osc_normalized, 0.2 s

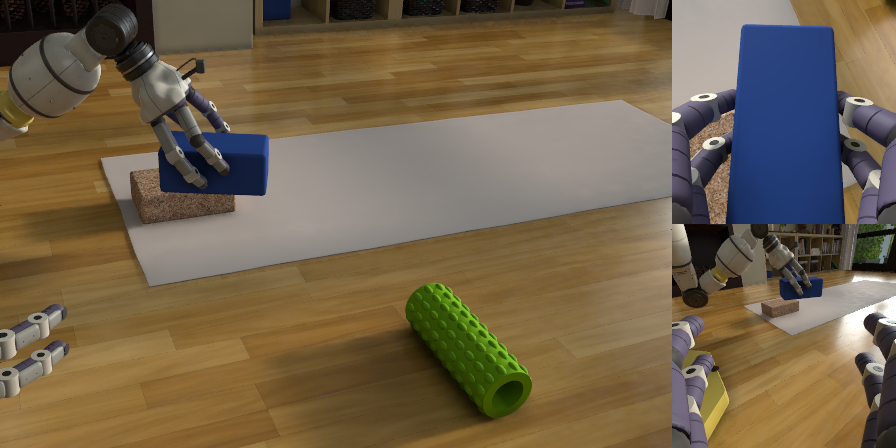R 448 -119 254, 16 98 -7, 99 -16 -3, 202, tips 29 -117 235, 29 116 235, -29 116 235, -29 -116 235. L 650 574 200, 58 4 -81, 8 -100 1, 111, tips 29 71 235, 29 -66 234, -29 -66 234, -29 70 235. Camera 955 -978 924, -2 87 -49, 100 5 5

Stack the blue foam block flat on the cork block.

[0.000, 0.000, 0.000, 0.000, 0.000, 0.000, -1.00, 0.000, 0.000, 0.000, 0.000, 0.000, 0.000, 0.000, 0.000, 0.000, 0.000, 0.000, 0.000, -0.191, 0.229, -0.026, -0.004, -0.009, 0.155, 0.05, 0.000, 0.000, 0.000, 0.000, 0.000, 0.000, 0.000, 0.000, 0.000, 0.000, 0.000, 0.000]
